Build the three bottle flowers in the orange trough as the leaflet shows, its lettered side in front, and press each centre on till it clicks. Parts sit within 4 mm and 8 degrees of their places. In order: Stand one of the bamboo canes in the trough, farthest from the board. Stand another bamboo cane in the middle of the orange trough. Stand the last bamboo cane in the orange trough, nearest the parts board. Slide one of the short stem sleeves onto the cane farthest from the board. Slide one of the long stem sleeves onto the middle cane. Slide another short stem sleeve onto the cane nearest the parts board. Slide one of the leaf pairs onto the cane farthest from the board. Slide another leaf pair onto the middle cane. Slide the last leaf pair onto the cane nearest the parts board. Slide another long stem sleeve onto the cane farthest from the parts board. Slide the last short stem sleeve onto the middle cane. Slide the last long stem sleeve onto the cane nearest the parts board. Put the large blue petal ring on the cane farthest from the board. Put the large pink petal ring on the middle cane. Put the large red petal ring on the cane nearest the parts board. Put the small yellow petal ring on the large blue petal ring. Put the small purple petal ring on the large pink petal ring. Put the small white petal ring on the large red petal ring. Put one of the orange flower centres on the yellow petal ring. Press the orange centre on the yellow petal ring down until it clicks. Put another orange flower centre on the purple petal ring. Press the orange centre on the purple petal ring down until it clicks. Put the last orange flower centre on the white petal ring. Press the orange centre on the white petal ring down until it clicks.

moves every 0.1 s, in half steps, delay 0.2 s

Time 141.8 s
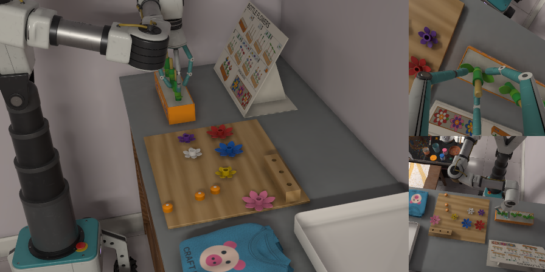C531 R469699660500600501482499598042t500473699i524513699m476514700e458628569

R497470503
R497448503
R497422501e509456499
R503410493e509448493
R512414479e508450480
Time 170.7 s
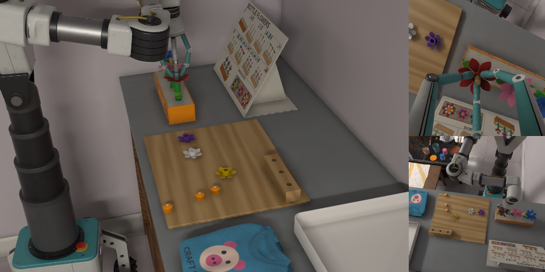C531 R469690660501600501489499599016t500487698i512508699m487507699e459623569

hold
Rt500507498i490496497m511494496
R497502501t500502499i497498499m504498499
R497500501t500499500i501500500m499500500
R497496501t500499500i501501500m499501500
R497492501t500498500i501501500m499501500
R499486502t500498500i502501500m498501500
R499474502t500494500i505503500m495503500
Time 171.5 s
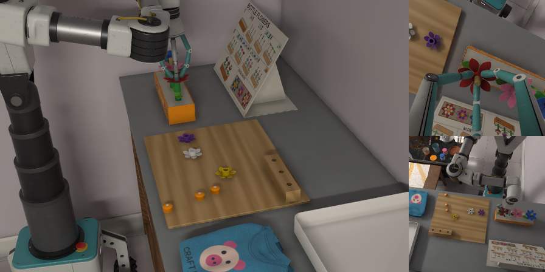C531 R468690661501600501489499599021t500484699i514509699m485508699e459623569

R500462500t500490500i508505500m492505500
R503450486500498500500
R513448466500496500500i504502500
R525466435500492500500t500498501
R536490409500490500500e492490415
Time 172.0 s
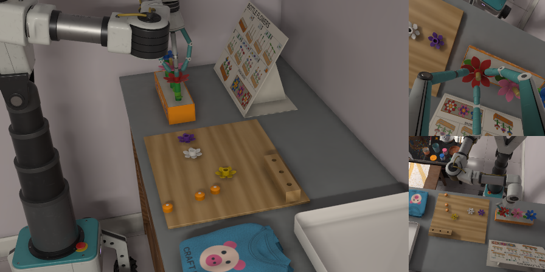C531 R469683659502600501488499599040t500474699i522514699m477513699e460619567

R543514390497488501500e485500400
R547530385497488501500i501500501e479506395
R547540385497488501500e473512397
R546546387500488500500
R544548386500488500500
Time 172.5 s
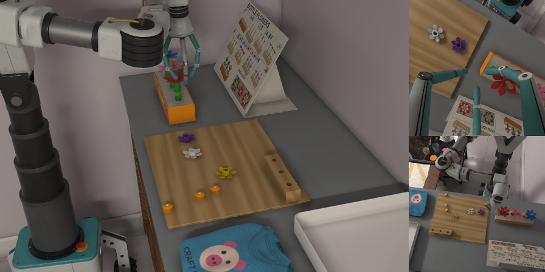C531 R478685637501600501480499598042t500473700i524514700m477513699e457619547

R544550388498488499500
R544552388498488499500
R545554389498488499500
R545556389498488499500
R545556391498488499500
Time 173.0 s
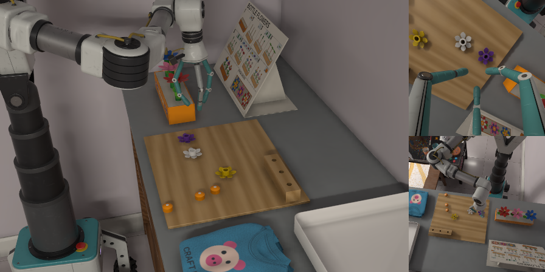C531 R488696613501600501472499596042t500473700i524514700m477513699e449622529

R545556391498488499500e463506441
R543558390500488500500e463504445
R545558391500490500500
R544556393500490500500
R539552399498490499500
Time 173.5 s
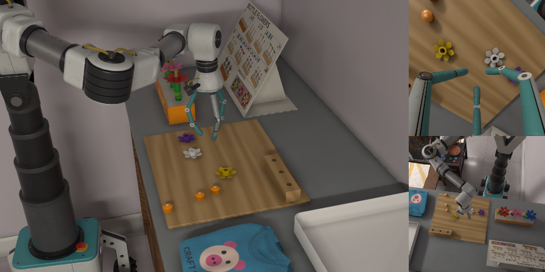C531 R498710587500600501463499593042t500473700i524514700m477513699e441624517

R536546409498490499500
R528534429498492499500
R520522448
R509512471
R502504488501498498500
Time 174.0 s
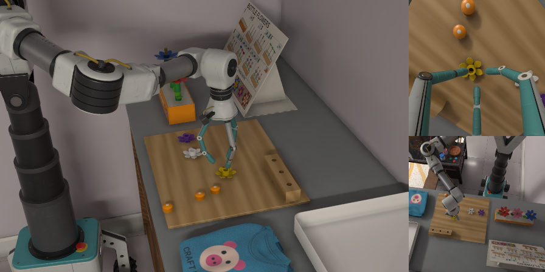C531 R505718572499600500458500591042t500473700i524514700m477513699e437626512

hold
hold
hold
R499510502t500504500i497498500m502499500
R497522501t500509500i492495500m507496500
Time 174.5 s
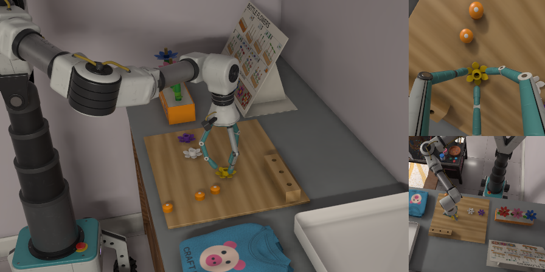C531 R505719570500600500457500590042t500473700i524514700m477513699e436626512

R497524503t500513500i489494500m510494500
R497516503t500503499i497498499m502499499
Rt500507498i491495497m508496498
Rt500502500i497499500m503498500
Rt500503500i496498500m503498500
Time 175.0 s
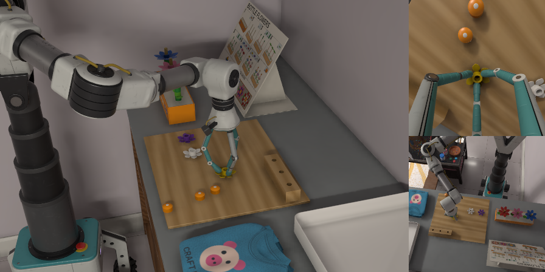C531 R505723570500600500457500590021t500484699i514508699m485509698e436628512

R499496502t500506498i491495497m508496497
R499482504t500510496i487492494m512493495
R497462507
R491432524498502499500e504472495
R481412544498504499500e512466502
R472402571500506500500e519466512
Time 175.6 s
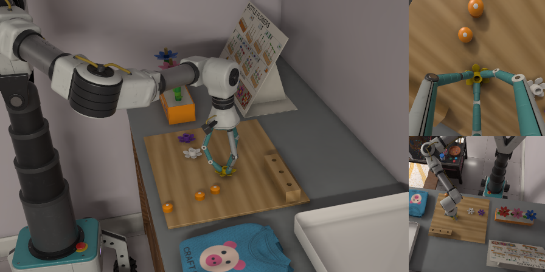C531 R505720571500600500457500590016t500486698i512507699m487508698e437626512

R464404591499506502500m512494496e525470523
R460410607499506502500
R457418616499508502500
R455426622500508500500
R453434626500508500500
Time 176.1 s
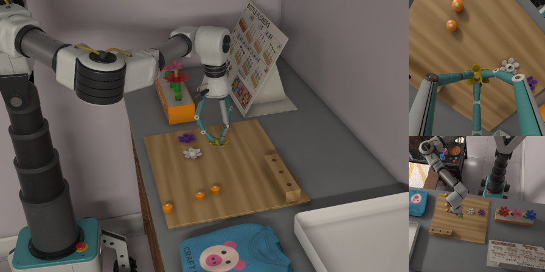C531 R500701587500600500461500592016t500486698i512507699m487508698e442620517

R452440627500508500500
R452444629500510500500e543484577
R451450631499510502500e542486585
R450454633502510501500e542480591
R450458635502508501500e538488596
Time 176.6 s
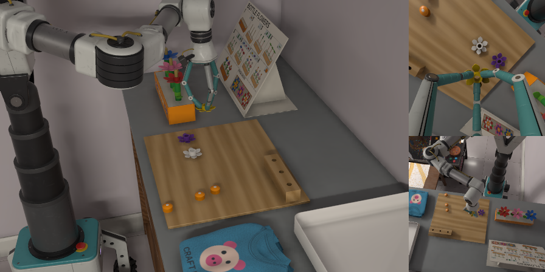C531 R490688613501600500467501594016t500486698i512507699m487508698e452617532

R450462635502510501500e534488601
R450464635500510500500
R450468635500510500500i487492495m512495496
R449472637500508500500
R449476637502508501500
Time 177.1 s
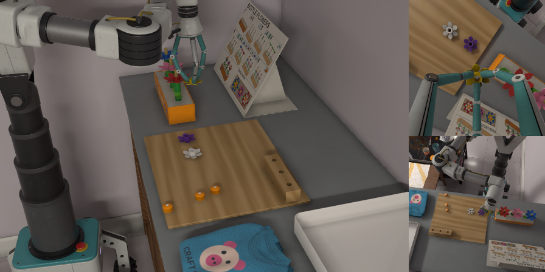C531 R481680641500600500474500596016t500486698i512507699m487508698e459614555

R448480639502510501500
R448484639501510498500
R448488639501510498500e492488630
R448492639501510498500
R448496639502510501500
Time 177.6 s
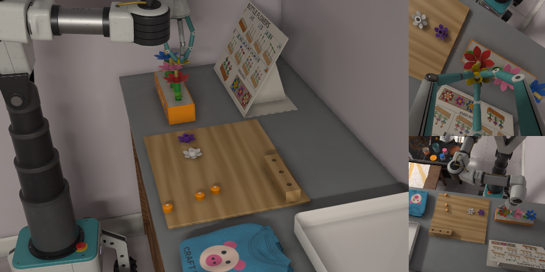C531 R471676669500600500480500598016t500486698i513507699m487508698e460613582

R449500637503510499500
R451504631501508498500
R454510619501508498500
R462510597
R472510571503506499500
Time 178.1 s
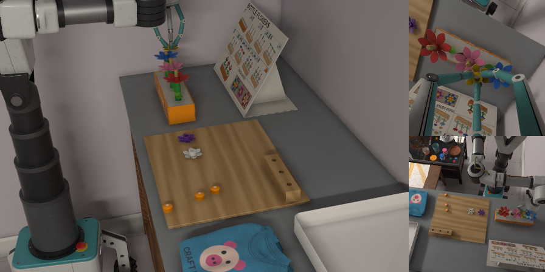C531 R460677700500600500487500599016t500486698i513507699m487508698e454612609

R484504541
hold
hold
hold
hold
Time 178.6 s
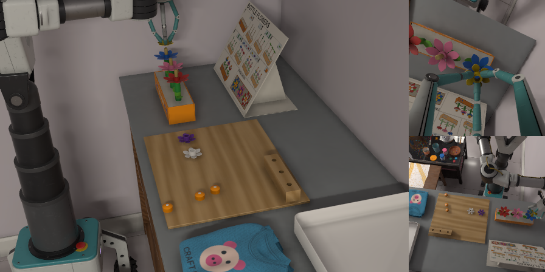C531 R457678710500600500490500599016t500486698i513507699m487508698e450612617

hold
hold
R497500497t500507498
hold
hold
R498498499498500499500
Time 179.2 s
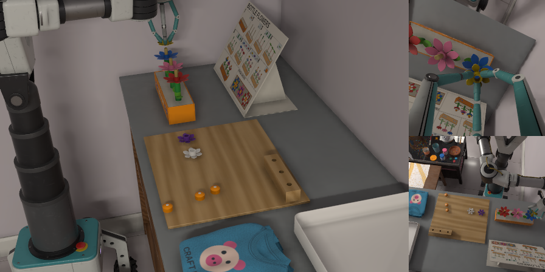C531 R457678709500600501490499599016t500486698i513507699m487508698e450613617

R498498499
hold
hold
R498506499501500503500i486493495
R498516499e501506498
R498522499e501506498
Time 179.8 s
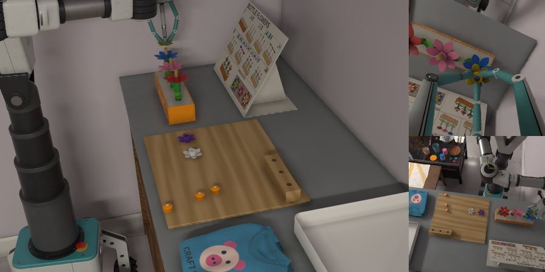C531 R457678709501600500490500599016t500486698i513507699m487508698e450613617

R498524499
R497530501502500501500
R497536501
R497532501
R497522501
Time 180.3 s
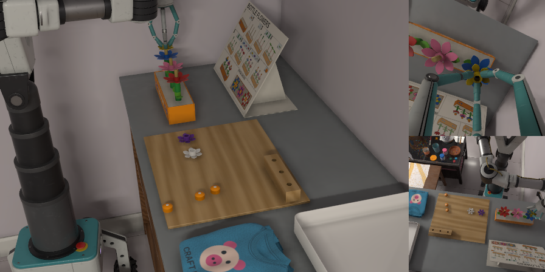C531 R457684709499600501490499599016t500486698i512507699m487508698e450615617

R497510501
hold
hold
hold
R498500499t500504499i493496497m506497498
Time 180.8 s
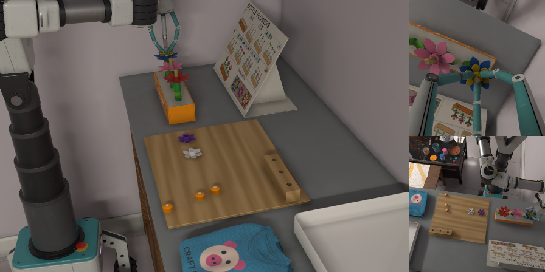C531 R457687709499600501490499599016t500486698i512507699m487508698e450617617

Rt500499500i500500501m500500501
R498498499i501500500m499501500
R498496499t500498500i501501500m499501500
R498492499t500498500i501501499m498501499
R498486499t500497500i502501500m498501500
R499474497t500491500i508505500m492504500
R500464489t500491501i508505501m493504501
R506456462500502500500m494503501
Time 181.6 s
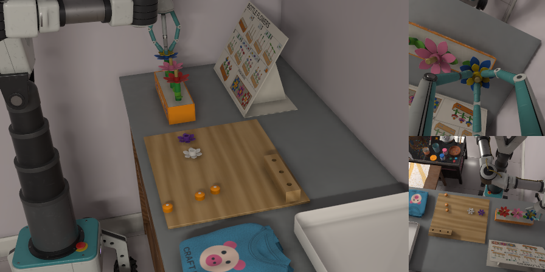C531 R457686709499600501490499599024t500482699i516509699m484510699e450616616

R512454430500504500500i503501500
R521458397t500499500
R524462378498506499500t500499500e542490387
R526472368e538488375
R526480366497506501500
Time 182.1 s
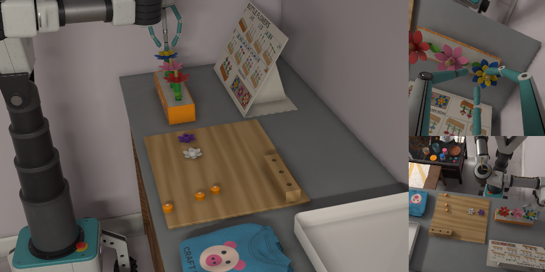C531 R460678697499600501492498600041t500473700i524513699m477514700e456614602

R526490366497506501500
R526498366
R526508368498506499500
R526516368
R527528371497506501500
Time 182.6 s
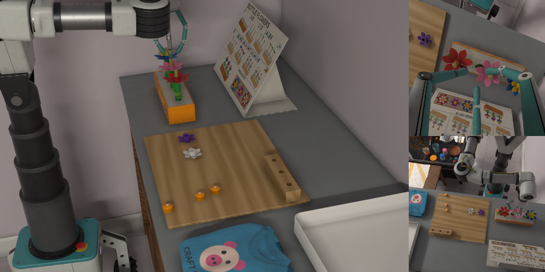C531 R465675669500600501496499600041t500473700i524513699m477514700e461614575

R525538375
R523552380497506501500
R521564386e473528388
R522578395498504499500e468532400
R520590405498504499500e465538409
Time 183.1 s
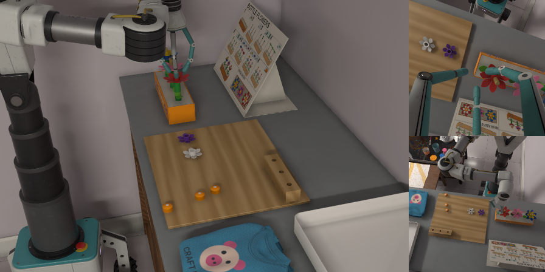C531 R471683642500600500499500600041t500473700i524513699m477514700e457619549

R517602419e464546426
R512610430e466550439
R508612445501502498500e468550455
R507606460501502498500
R504588474
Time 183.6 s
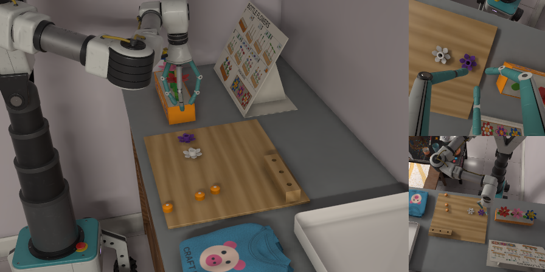C531 R475703624500600500502500600041t500473700i524513699m477514700e450628535

R501566486
R500538494
hold
hold
hold
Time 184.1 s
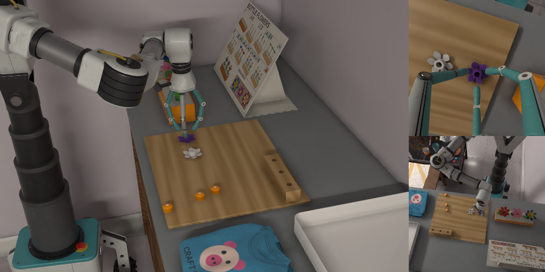C531 R476719619500600500502500600041t500473700i524513699m477514700e447634532

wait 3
R499496504
hold
hold
R496512505t500506500i495498500m505497500
R496524505t500511500i490495500m510494500
R496526505t500512500i490495500m510494500
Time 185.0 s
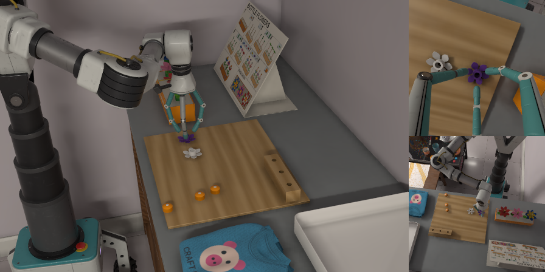C531 R476719619500600500502500600041t500473700i524513699m477513700e447634533

R499516504t500503499i496498499m504498499
Rt500507498i491495497m509495497
Rt500511496i487492495m514492494
R497500501t500511497i487492496m514492495
R497498501
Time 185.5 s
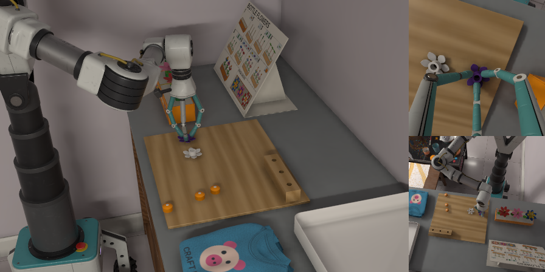C531 R476723619500600500502500600017t500485699i513508698m487507699e447636533

R497484501
R497466503
R497434507
R497408514
R494386526e522448511
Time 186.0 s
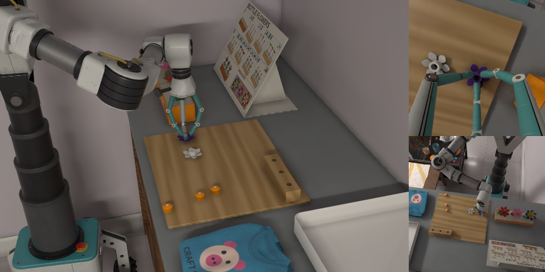C531 R476719620500600500502500600016t500486699i513508699m488508699e448634533

R490376537e527440524
R485374554
R484378569
R480390584
R477402596
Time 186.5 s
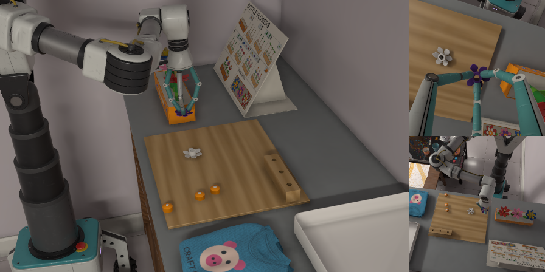C531 R474694628501600501502499600016t500486699i513507699m488508699e453623538

R475418608
R474432616
R470448626
R471462630i487493495m512492495e516472620
R469478634e508480623
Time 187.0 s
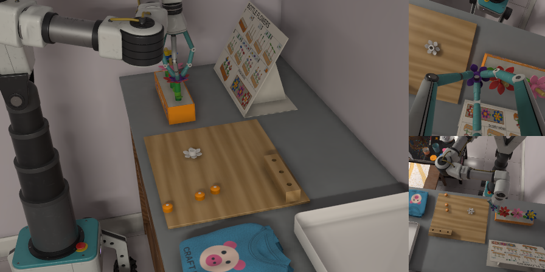C531 R470679647500600500502500600016t500486699i513507699m488508699e460615560

R469490634
R470504626
R473512614
R480514591
R485512565
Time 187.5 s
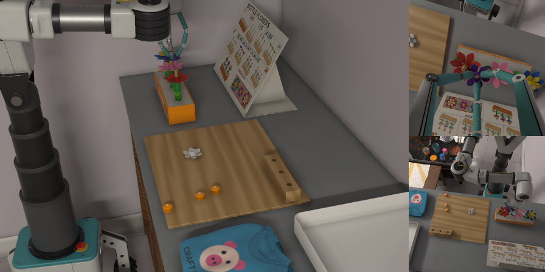C531 R465676674500600500502500600016t500486699i513508699m488507699e460613586

R490506537
hold
R496500505
hold
hold
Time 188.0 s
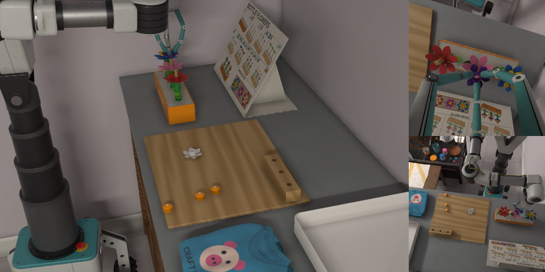C531 R463678685500600500502500600016t500486699i513508699m488507699e459614593

hold
R497506503499502502500
R499514504500504504500
R499520504
R499522504
R497530501
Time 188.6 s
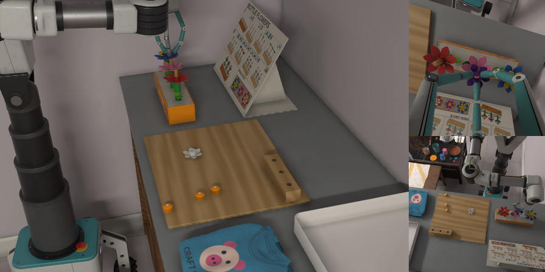C531 R463680685498600500504500600016t500486699i513508699m488507699e458615593

R497538503
R497534501
R497522501
R497510501
hold
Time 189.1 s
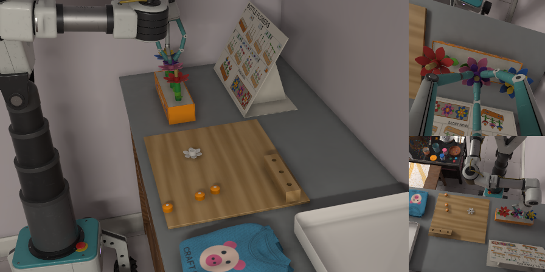C531 R463687685498600500504500600016t500486699i513508699m488507699e458619593

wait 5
R497500503
hold
hold
R497502501t500505499i493496498m506496498
Rt500500501i500500501m500500501
R497500501t500499500i501501500m499501500
R497498501t500499500i501501500m499501500
R497492501t500498499i502501499m498501499
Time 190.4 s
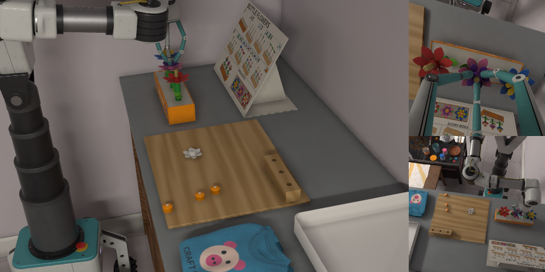C531 R463687685498600501504500600019t500484699i514509699m486508699e458620593

R497486501t500497500i502501500m498501500
R497472501t500491500i508504500m492504500
R500460496t500491501i508504501m492504501
R505442472
R512434442500498500500e515466446
R518446408500496500500t500499500m499501500e518468410
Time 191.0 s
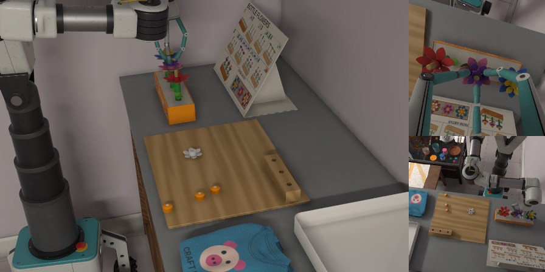C531 R463683685498600501504499600038t500474699i522513699m478513699e458617592

R524466383500492500500e515482385
R526490368498492499500
R527510365498492499500
R526526366498492499500
R526538368498492499500
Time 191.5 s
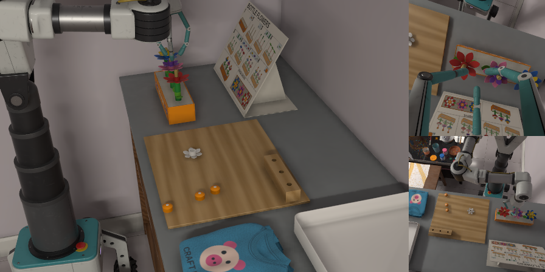C531 R467675664499600501500499600041t500473700i523513700m477514700e461614569

R526548373498492499500
R525556375498494499500
R524566378498494499500
R522572382498494499500e459524390
R523578387498492499500
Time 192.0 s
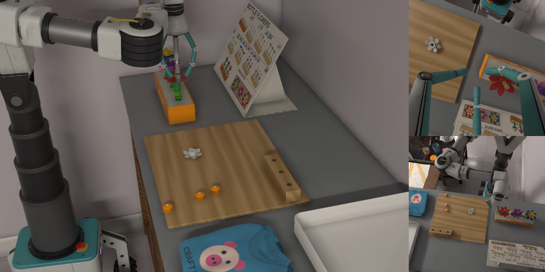C531 R473684636500600501495499600041t500473700i523513700m477514700e456620544

R521582390
R521590397500494500500
R520594400498494499500
R518594408499494497500
R516588420
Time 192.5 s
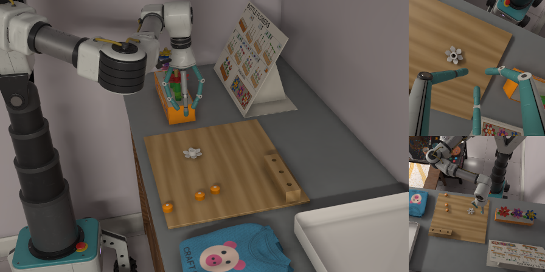C531 R478702613499600500490500600041t500473700i523513700m477514700e446626525

R511574438501496498500
R507554455
R503532475
hold
R500502500498500499500
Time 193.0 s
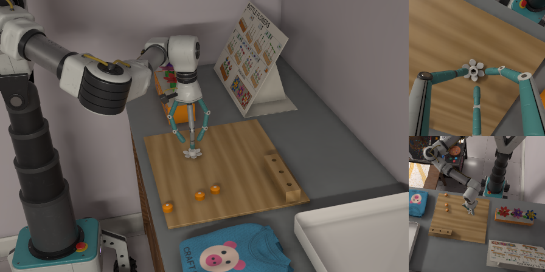C531 R481718598500600500487500599041t500473700i523513700m477514700e439631517

hold
hold
hold
hold
hold
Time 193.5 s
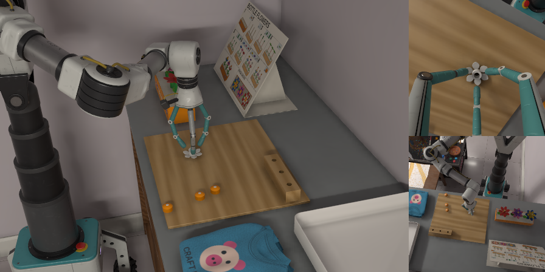C531 R481719597500600500487500599041t500473700i523513700m477514700e439631517

R497496501
hold
R497496501
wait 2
R499510502t500506500i495497500m505497500
R497522501t500511500i490494500m510494500
R497526501t500512500i490494500m510494500
R497518503t500504499i495497499m505497499
R497508503t500502500i499499500m501499500
